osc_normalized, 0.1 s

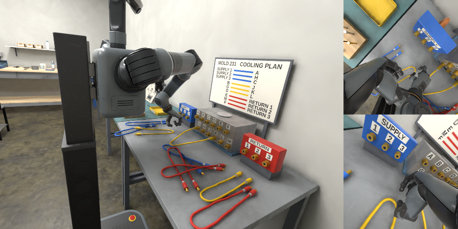R 441 172 860, 0 0 -100, 98 -21 0, 12, tips 17 26 108, 26 67 109, 6 44 75, -13 40 67. L 405 276 1054, -8 -86 -50, -6 -49 87, 47, tips 17 -15 124, 26 -79 125, 6 -79 125, -13 -41 66. Base. Camera -91 -737 1279, 46 83 -30, 88 -46 8

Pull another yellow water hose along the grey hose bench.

[-0.004, 0.005, -0.061, 0.000, 0.000, 0.000, 0.74, 0.000, 0.000, 0.000, 0.000, 0.000, 0.000, 0.000, 0.000, 0.000, 0.000, 0.000, 0.000, 0.000, 0.000, 0.000, 0.000, 0.000, 0.000, 0.01, 0.000, 0.000, 0.000, 0.000, 0.000, 0.000, 0.000, 0.000, 0.000, 0.000, 0.000, 0.000, 0.000, 0.000, 0.000]
